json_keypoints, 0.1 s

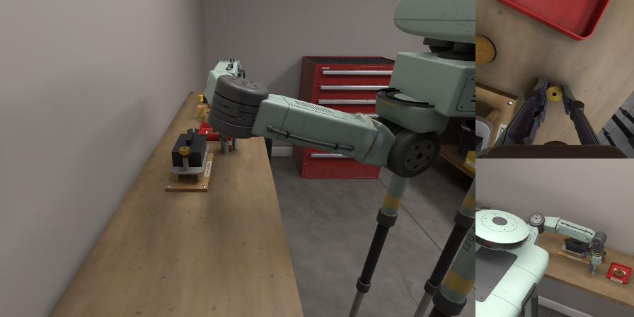R 596 -310 21, 0 0 -100, -92 -40 0, 24. Base. Camera 570 534 406, 0 -89 -46, -100 0 1
{"arm": {"points": [596.4, -309.3, 141.0, 616.3, -300.9, 21.0, 576.4, -318.2, 21.0]}, "base": [0.0, 0.0, 0.000]}

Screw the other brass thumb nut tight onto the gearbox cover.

{"arm": {"points": [597.3, -308.8, 156.0, 612.2, -299.3, 36.0, 582.5, -318.9, 36.0]}, "base": [-0.1, 0.1, 0.000]}
